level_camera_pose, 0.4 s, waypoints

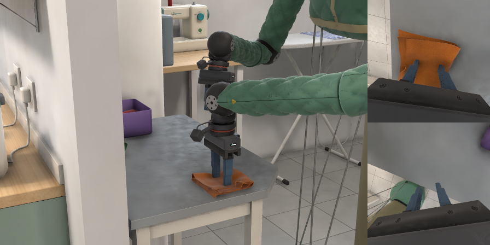R 89 467 1673, -13 96 -24, -87 0 48, 35. L 90 544 1276, 0 100 0, -43 -1 90, 48. Base. Camera 560, 0 30 96, 100 2 0
R522617668487596476413500548035 L523636569500600500457499590048 B500500500

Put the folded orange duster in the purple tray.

L524637563500600500457500590048
